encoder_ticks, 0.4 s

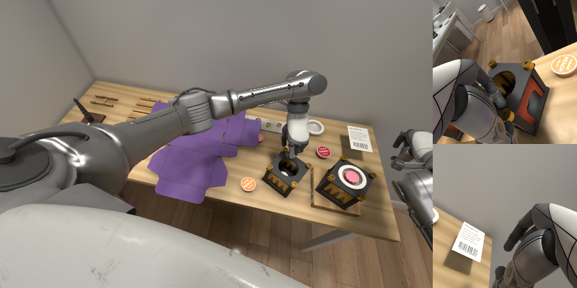R joints 12 43 -22 121 9 -67 42, 625 -337 992, 30 -5 -95, 95 0 31, 14, tips 16 29 122, 18 72 124, 7 47 80, -11 43 71. L joints 57 11 -49 71 88 -100 -89, 567 -44 905, 0 0 -100, 88 48 0, 12, tips 17 -31 122, 18 -71 124, 7 -47 80, -11 -44 71. Torso joints 825. Base. Head 24 56. Camera 121 26 1511, 51 23 -83, 40 -92 0
2181,2538,1800,3422,2148,1282,2529,14,16,29,122,18,72,124,7,47,80,-11,43,71,2696,2178,1488,2856,3050,916,1033,12,17,-31,122,18,-71,124,7,-47,80,-11,-44,71,825,0,0,2048,2318,2685

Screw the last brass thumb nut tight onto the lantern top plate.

2181,2538,1800,3422,2148,1282,2529,14,16,30,123,18,72,124,7,47,80,-11,43,71,2705,2184,1469,2855,3064,929,1033,5,18,-36,122,19,-65,124,7,-47,79,-11,-43,71,825,0,0,2048,2317,2685
